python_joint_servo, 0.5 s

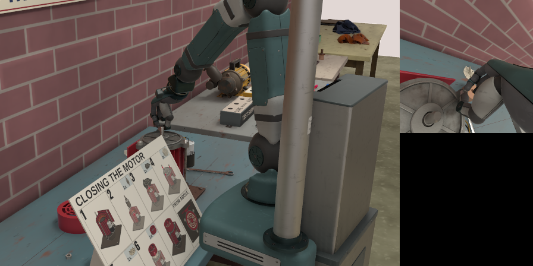R joints 20 4 129 10 3, 497 -145 188, 1 3 -100, 92 -39 0, 2, tips 18 34 106, 19 58 108, 6 44 69. Torso joints 569. Base. Camera -417 1032 720, 52 -79 -34, -83 -56 2
arm.servo_j([0.357, 0.066, 2.250, 0.179, 0.056])
arm.gripper.move(0.002)
arm.move_thumb(0.018, 0.034, 0.106)
arm.move_index(0.019, 0.058, 0.108)
arm.move_middle(0.006, 0.044, 0.069)
torso.move(0.569)
base.move(0.000, 0.000, 0.000)

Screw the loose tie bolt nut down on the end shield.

arm.servo_j([0.358, 0.067, 2.251, 0.177, 0.055])
arm.gripper.move(0.004)
arm.move_thumb(0.007, 0.034, 0.106)
arm.move_index(0.028, 0.059, 0.108)
arm.move_middle(0.006, 0.044, 0.068)
